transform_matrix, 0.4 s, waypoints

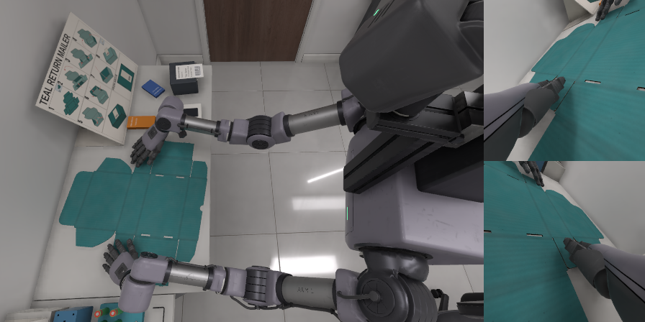R 702 -138 784, 1 1 -100, 70 72 1, 31, tips 55 104 74, 30 144 96, 5 155 98, -20 145 97, -44 122 85. L 647 269 785, 1 0 -100, -91 40 -1, 30, tips 55 -104 74, 30 -144 96, 5 -155 100, -20 -145 98, -44 -119 89. Base. Camera 330 223 1667, 5 -40 -91, -98 -18 3
right matrix: -0.717 0.697 0.012 0.702 0.697 0.717 0.006 -0.138 -0.005 0.012 -1.000 0.784; gripper: 0.031; thumb: 0.055 0.104 0.074; index: 0.030 0.144 0.096; middle: 0.005 0.155 0.098; ring: -0.020 0.145 0.097; little: -0.044 0.122 0.085
left matrix: -0.405 -0.914 0.014 0.647 -0.914 0.405 -0.001 0.269 -0.005 -0.013 -1.000 0.785; gripper: 0.030; thumb: 0.055 -0.104 0.074; index: 0.030 -0.144 0.096; middle: 0.005 -0.155 0.100; ring: -0.020 -0.145 0.098; little: -0.044 -0.119 0.089
base: 0.000 0.000 0.000

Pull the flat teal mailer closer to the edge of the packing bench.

right matrix: -0.722 0.691 0.002 0.671 0.691 0.722 0.004 -0.147 0.001 0.004 -1.000 0.782; index: 0.030 0.145 0.096; middle: 0.005 0.154 0.101; ring: -0.021 0.145 0.097; little: -0.044 0.122 0.086
left matrix: -0.396 -0.918 -0.002 0.605 -0.918 0.396 -0.001 0.259 0.002 0.001 -1.000 0.782; gripper: 0.027; thumb: 0.056 -0.104 0.075; index: 0.030 -0.142 0.098; middle: 0.005 -0.150 0.106; little: -0.044 -0.121 0.087
